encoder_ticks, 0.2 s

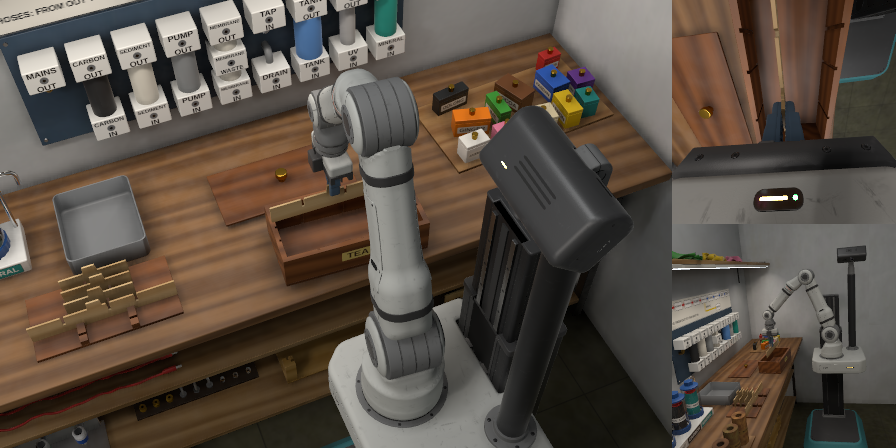R joints 96 15 121 0 44 86, 16 -424 166, 1 0 -100, 4 100 0, 3. Torso joints 442. Base. Camera 404 638 1463, -21 -59 -78, -92 38 -3
3140,2221,3421,2053,2551,3025,3,442,0,0,2048

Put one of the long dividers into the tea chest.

3149,2237,3426,2047,2527,3050,0,442,0,0,2048
